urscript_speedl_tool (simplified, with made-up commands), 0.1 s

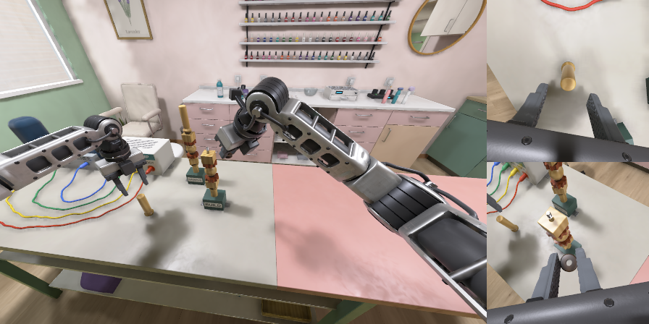R -44 242 388, -41 79 46, 74 0 67, 22. L -363 382 394, 0 100 0, 62 0 78, 54. Base. Head 6 36. Camera 524, 0 58 81, 100 0 0

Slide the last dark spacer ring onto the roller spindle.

right: speedl(in_tool([0.130, -0.049, 0.079, 0.00, 0.00, 0.00]), a=5)
right: rq_move(255)
left: speedl(in_tool([0.003, -0.004, 0.009, 0.00, 0.00, 0.00]), a=5)
left: rq_move(129)
set_base([0.000, 0.000, 0.00])
set_head([0.00, 0.00])
